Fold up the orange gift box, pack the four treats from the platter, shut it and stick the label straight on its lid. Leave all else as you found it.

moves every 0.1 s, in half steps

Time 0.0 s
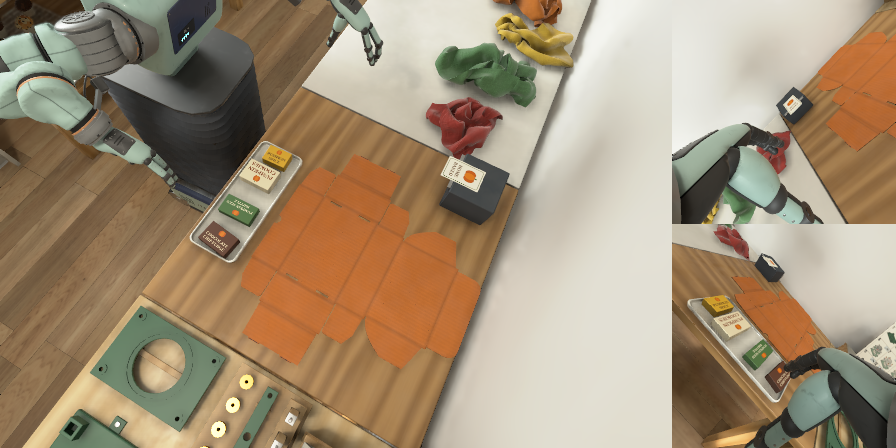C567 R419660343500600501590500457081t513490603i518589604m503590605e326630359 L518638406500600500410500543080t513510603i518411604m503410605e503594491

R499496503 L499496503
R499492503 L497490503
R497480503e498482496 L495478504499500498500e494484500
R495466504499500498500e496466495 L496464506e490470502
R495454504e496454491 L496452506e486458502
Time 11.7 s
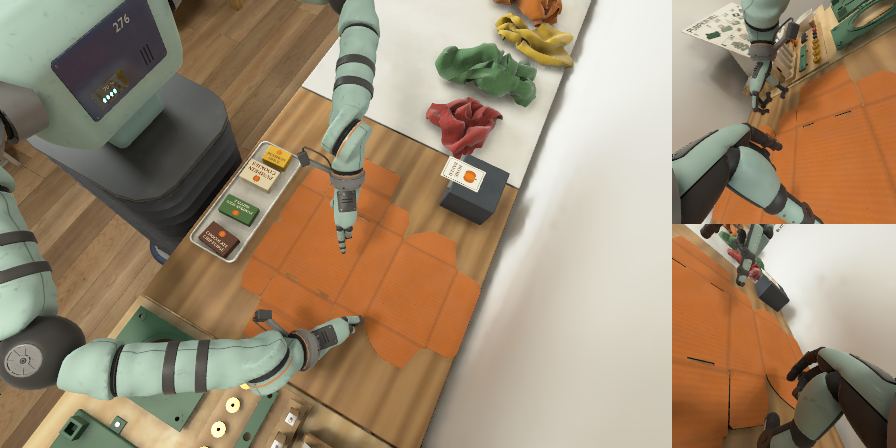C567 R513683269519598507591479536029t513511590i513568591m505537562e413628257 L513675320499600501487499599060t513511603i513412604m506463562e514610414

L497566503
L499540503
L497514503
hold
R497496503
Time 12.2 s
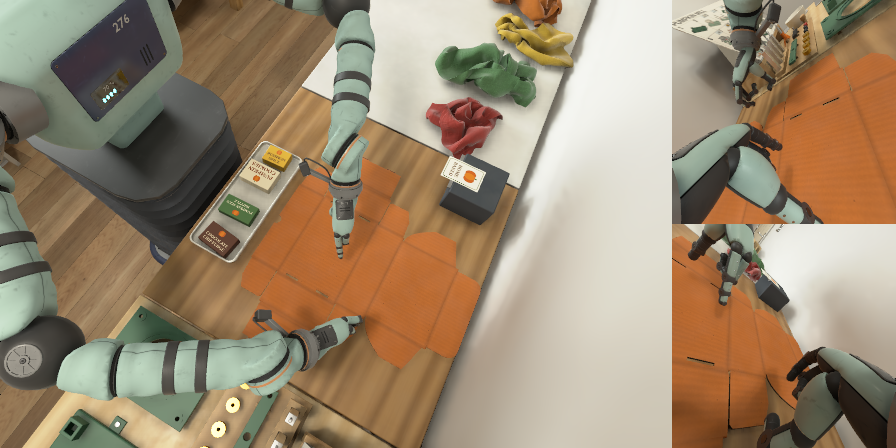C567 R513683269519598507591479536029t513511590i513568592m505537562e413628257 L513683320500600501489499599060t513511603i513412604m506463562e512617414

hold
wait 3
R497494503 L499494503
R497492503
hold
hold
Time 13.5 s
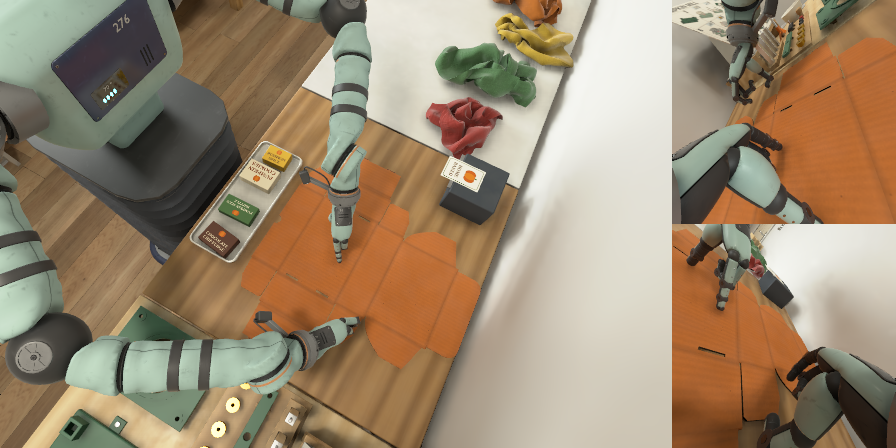C567 R512689269519598508591480536029t513511590i513568592m505537562e413631259 L513691320500600501489499599060t513511603i513412604m506463562e511621412

R499514503 L499514503e495510493
hold
hold
Li500499500
R498500501 L499504503
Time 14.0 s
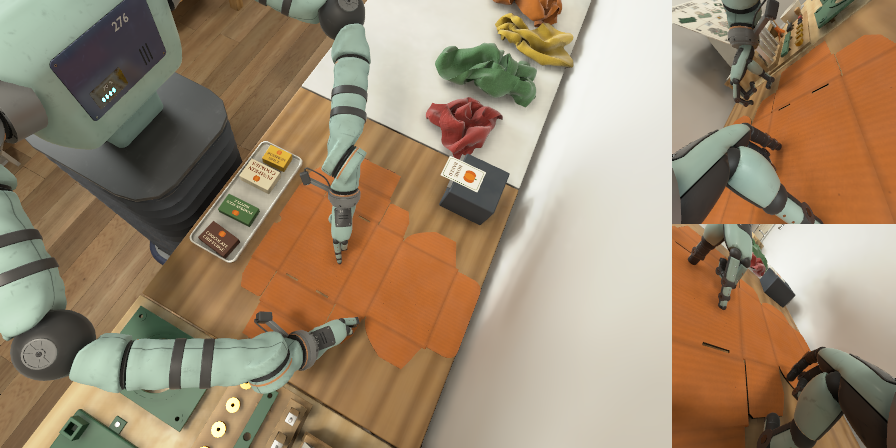C567 R512691269519598507591479536029t513511590i513568592m505537562e414633260 L513692320500600501489499599061t513511603i513411604m506463562e511622412

R499510503502502499500 L499510503
R502520504 L497516503
R504518505 L497516503
R505510507 L499516503
R505504507 Li502500500
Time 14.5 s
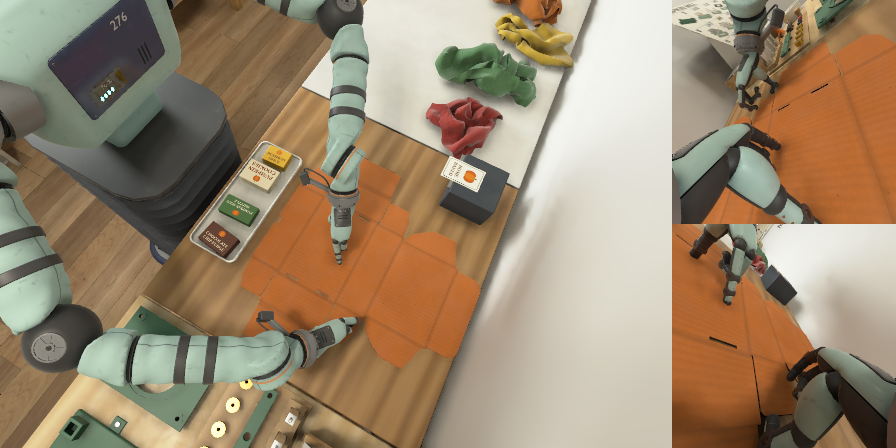C567 R512694270520598508591479535029t512511591i513568592m505537562e415636262 L513692320500600500489500599062t512511603i512411604m506463562e511623412

R506502510
R509502511 Lt502498501
R510500513t502501500
R509496511t503502500 Li503500501
R506494510t504503500
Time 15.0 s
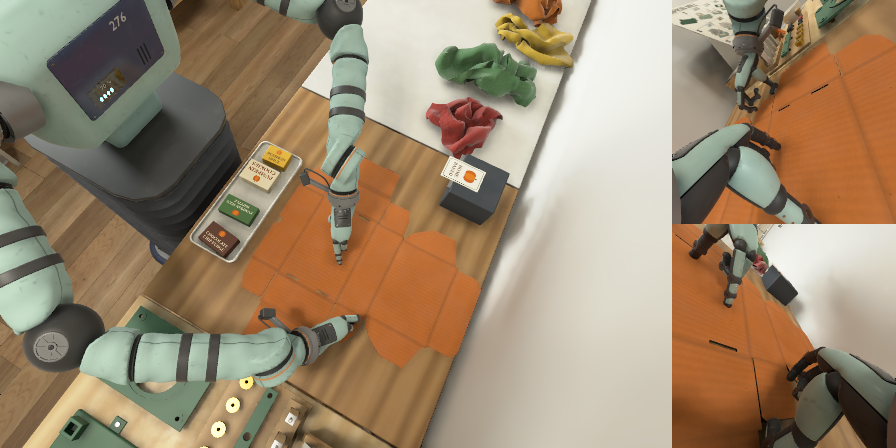C567 R513694271519598508591479535031t510509591i513568592m505537562e416635262 L513692320500600500489500599063t512512603i512410603m506463562e511623412

R506494509t505503499 Lt503496501
Rt506504499 Li503501500
Rt506504498 Lt502495502
Rt507505498 Li503501500
Lt502494502
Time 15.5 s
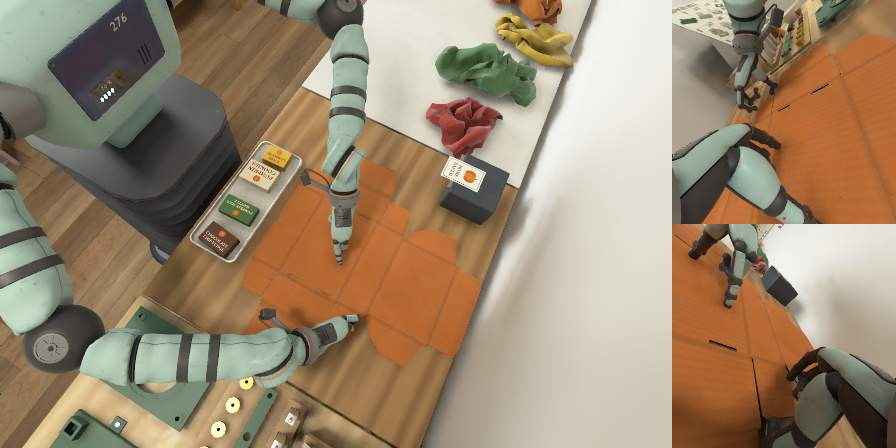C567 R513694271519598508591479535029t510510591i513568592m505537562e415635262 L513692320500600500489500599064t513513602i512410603m506463562e511623412

R503494507500500496500t507504498 Lt502493502i504502501
R502490506503500490500t507504498 Li504504502
R501480508508502484500t507503498 Lt502492503i504506503
R500470511512502476500t507503498 Lt502491503i504508503
R503464514511500474500t507502498e472518496 Li503509503
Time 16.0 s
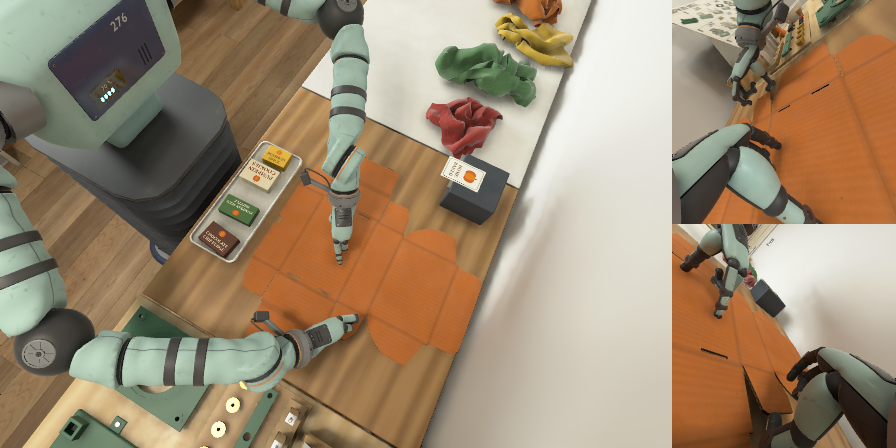C567 R513689271533593513587464534027t512513590i513568592m505537562e410638261 L513692320500600500489500599064t513514602i513411603m506463562e511623412

R508460519509500479500e481510497 Lt501490503i503510503
R513458527506502487500t507500499 Lt501489503i503511503
R517462536501502497500t506499499 Li503513503
R522470545500500504500t505497500 Lt501488503i503514503
R526478548497500510500 Li503515504
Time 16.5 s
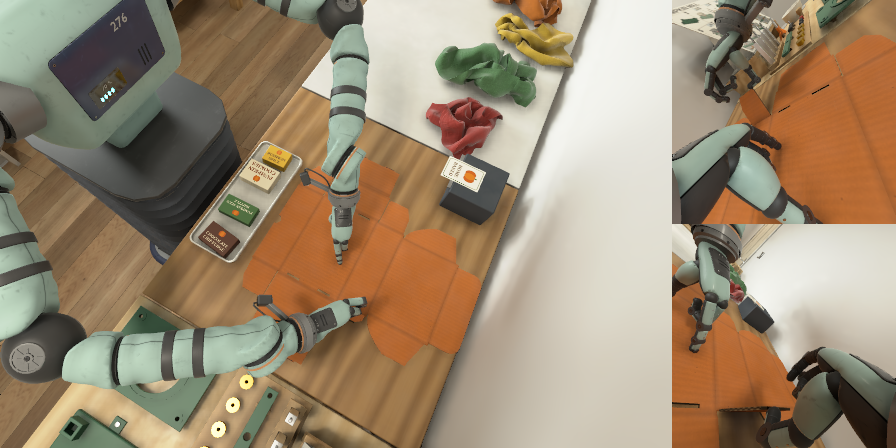C567 R518678278538591515585459533025t516515589i513568592m505537562e410634259 L513692320500600499489501599063t513513602i513411603m506463562e511623412

R527486550496500510500t503495500
R527496552t502495500 Lt501488504
R531510544497500508500t501495500 Lt501487503
R535526533494500513500t500494500
R534532530493502516500t499496500 Li503515503
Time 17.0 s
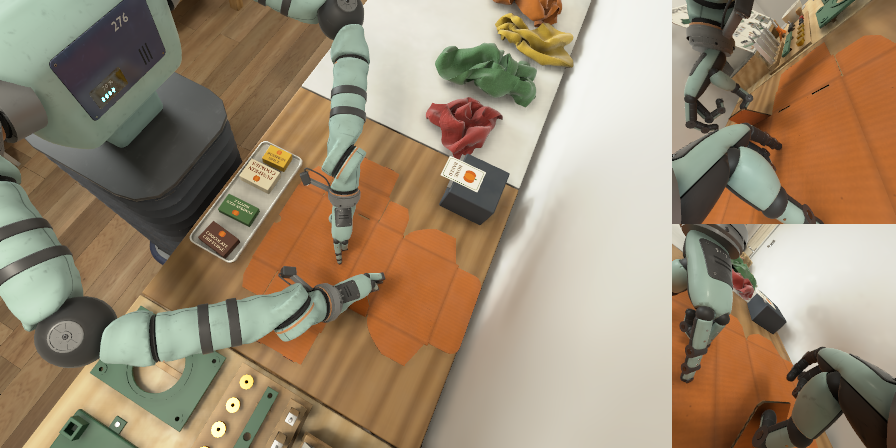C567 R526681290528595511589470534030t517510591i513568592m505537562e423629263 L513692320500600500489500599061t513512603i513412604m506463562e511623412

R525532531493502516500t498497500e549492536 Lt501488503
R518534527494500513500t497498499e540498534 Lt501490502
R513534523497500508500t497499499 Lt500491502
R509532518t497500499 Lt500492501
R505524511t498501499 Lt499494501
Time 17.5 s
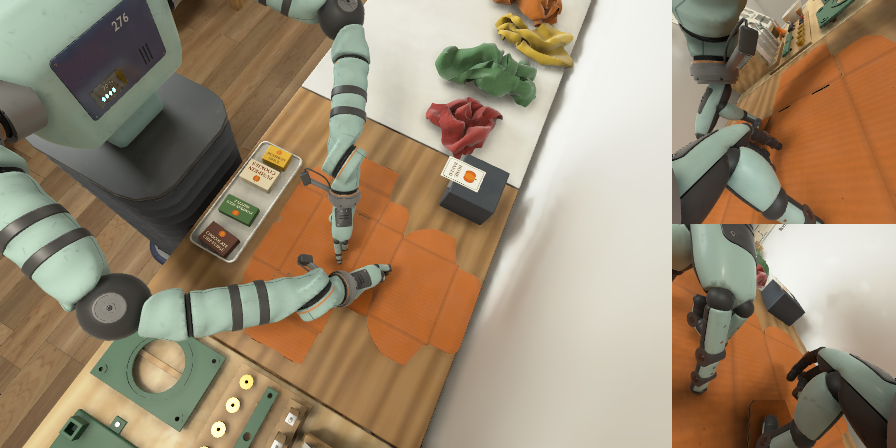C567 R530691296520598508591479535031t513509591i513568592m505537562e432630272 L513692320500600500489500599060t513511603i514412604m506463562e511623412

R502516506
Li502514503
R504484498t500501499 Lt499495500
R508456493
R507428484 Lt500495501
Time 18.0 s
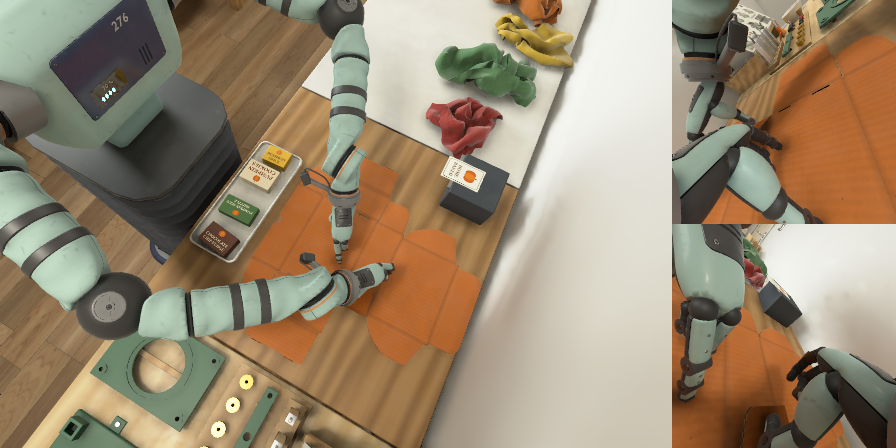C567 R531686295520598508591479535029t512511590i513568592m505537562e433629272 L513692320500600500489500599060t513511602i513412604m506463562e511623412

R501412476501500497500 Lt500494501
R479430459t501500500
R449464439
R427490432500498500500e428490445 Lt499494501i501514503
R415500439500496500500e423496449
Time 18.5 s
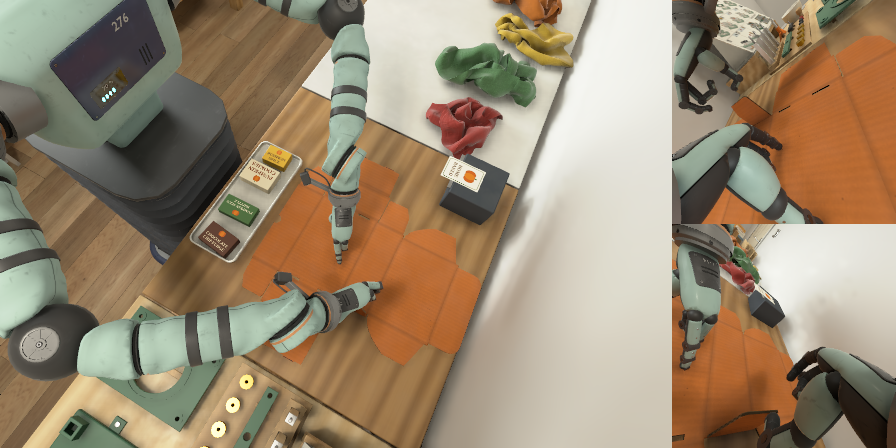C567 R519674281521597508591477535029t513511590i513568592m505537562e421621259 L513692320500600500489500599060t513511602i513412604m506463562e511623412

R408508464501492502500e417500456
R403514494501486502500e419500464
R402518520501482502500e424500472
R406518534501482502500
R407520542501480502500
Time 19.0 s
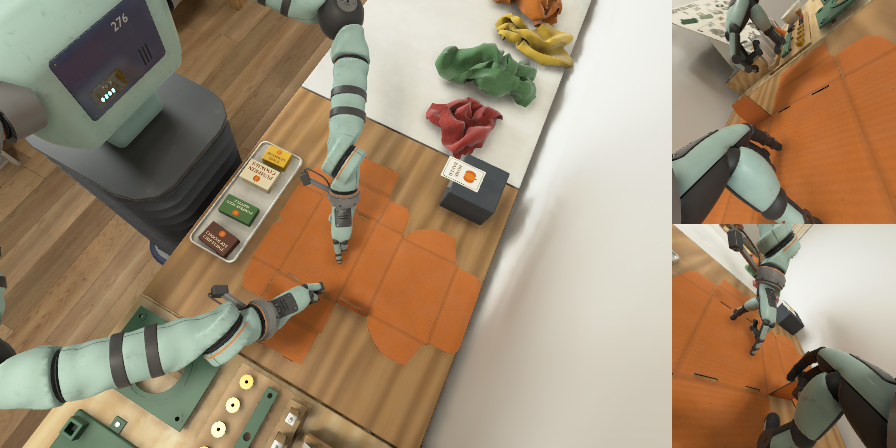C567 R493678283520597510585478547029t513511590i513568592m505537562e399621250 L513692320500600500489500599060t512510602i513413604m506463562e511623412

R406522545501480502500
R407524546501480502500
R410526545501480502500 Lt500495501
R432538534499484503500
R463554519501490502500
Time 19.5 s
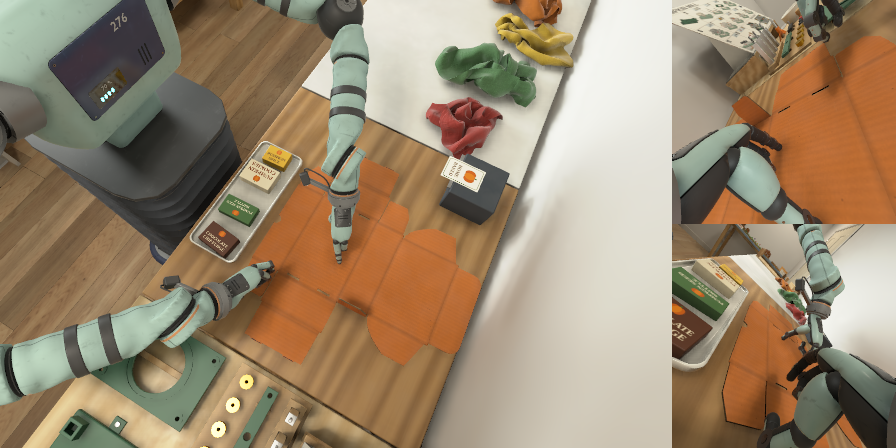C567 R471687293517598513577479561029t513511590i513568592m505537562e384622248 L513692320500600500489500599059t512510602i513413604m506463562e511623412

R487552510 Lt501495501
R498534505
R502520506 Li503513503
R503512507
R504504509
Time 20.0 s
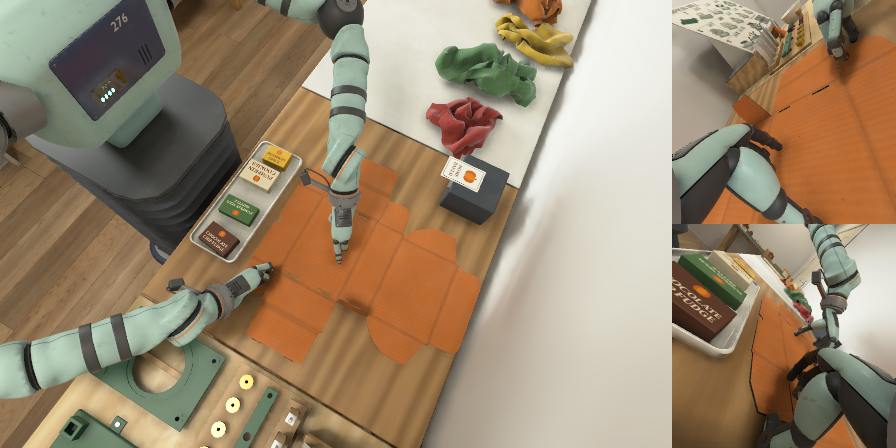C567 R470694295517598513576478561029t513511590i513568592m505537562e384628250 L513692320500600500489500599059t513510602i513413604m506463562e511623412

R506500509
R507500512 Li502513503
R508500514
R507498512
R506494509e508494499
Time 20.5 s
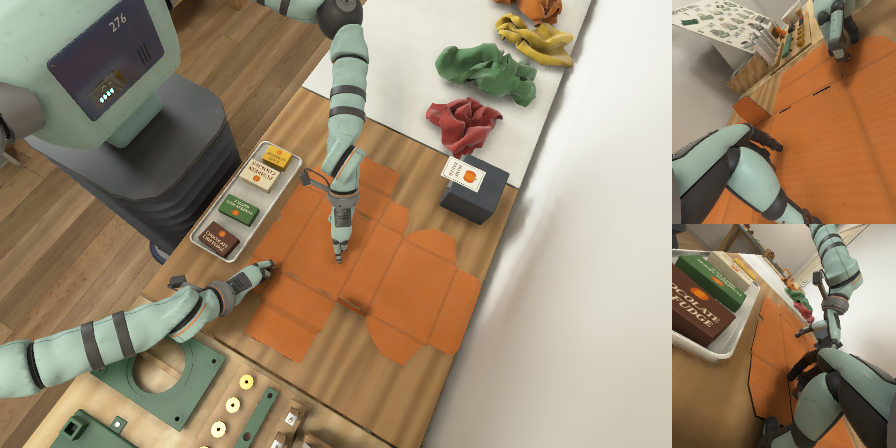C567 R470694296516598513576479562031t512509591i513568592m505537562e385628250 L513692320500600499489501599058t512510602i513414605m506463562e511623412

R505492507t501504499 Lt502495501
hold
Lt503496501
Rt502505498
hold
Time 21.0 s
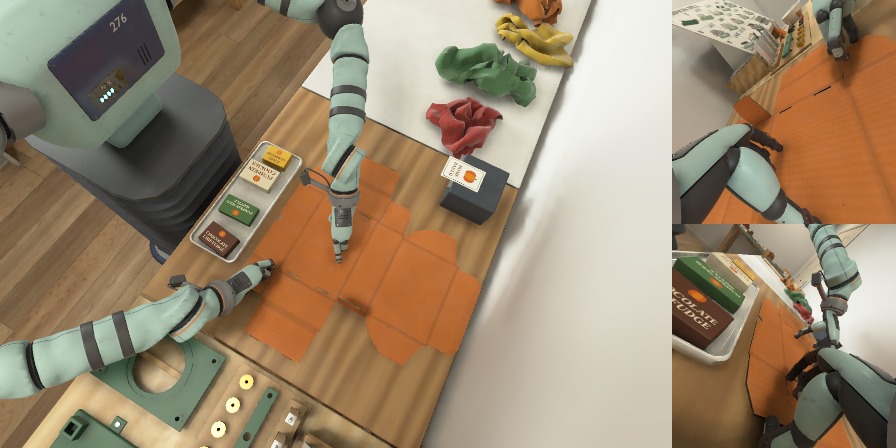C567 R471693296517598513576479562030t513510591i513568592m505537562e386627249 L513692320500600499489501599058t512509603i513415605m506463562e511623412

R505498507
Lt504496501
R505496507503500497500
R504492505508500493500
R502482506513500484500t501504498
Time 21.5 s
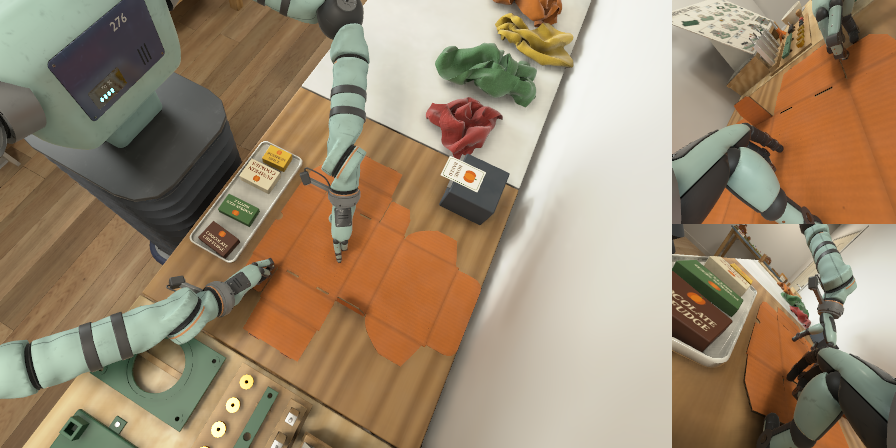C567 R471692296521596517575473561029t514511591i513568592m505537562e385628250 L513692320500600499489501599056t512509603i513416605m506463562e511623412

R503472507517500478500
R506462510518500480500 Lt504497501
R509458518515500483500t500503498
R515460526t500502499
R522464534500502500500t500501499 Lt505497500
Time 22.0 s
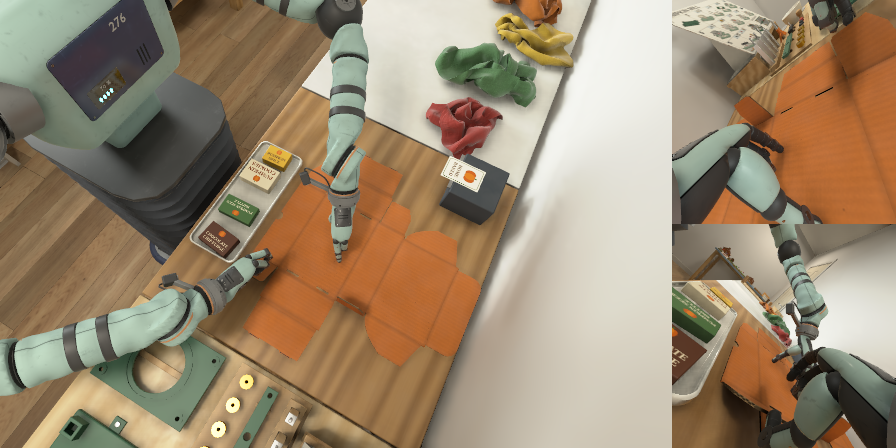C567 R473682300533590527570457557026t514514590i513568592m505537562e378631251 L513692320500600499489501599056t512509603i513417605m506463562e511623412

R528470543496502506500 Lt505498500
R528478549495500509500t499499500e572442486 Lt505498500
R529490551496500506500t499497500e566468497 Lt507498500i503510502
R529500551497500503500 Lt506498500
R524516549494500507500t499495501
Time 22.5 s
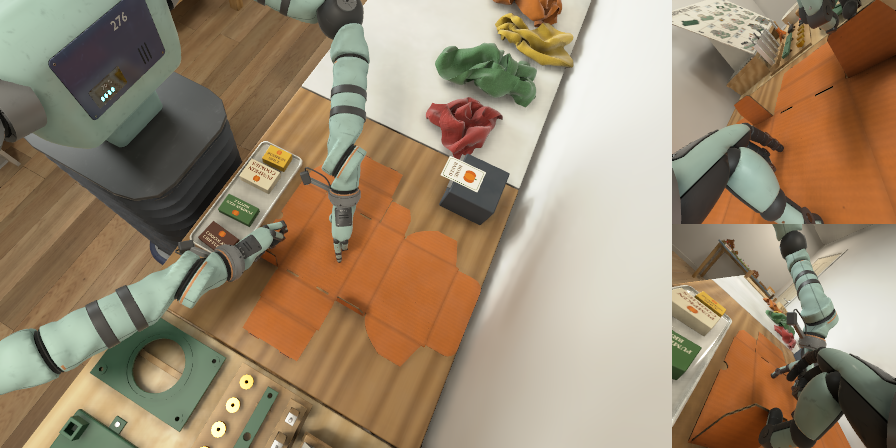C567 R480677313527594522572465559024t513516589i513568592m505537562e393622249 L513692320500600499489501599056t513508603i514416605m506463562e511623412

R519532546492500512500t499494501
R518534540490500513500t500495501
R518534534488500513500t500497500 Lt504498500i501510502
R516534528491500510500
R512536523
